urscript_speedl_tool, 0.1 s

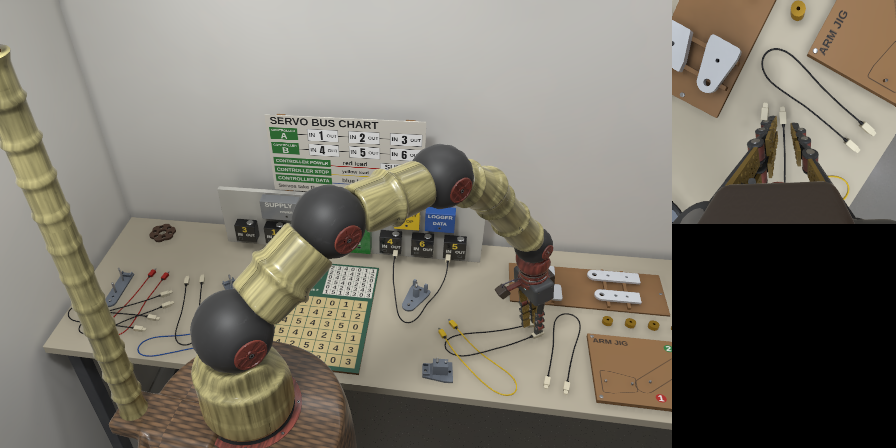R 423 1205 1063, 16 99 6, 35 0 -94, 21. Base. Camera 1264, -3 63 77, 100 5 0

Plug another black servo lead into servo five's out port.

speedl(in_tool([-0.018, 0.001, 0.089, 0.00, 0.00, 0.00]), a=5)
rq_move(215)
set_base([0.000, 0.000, 0.00])
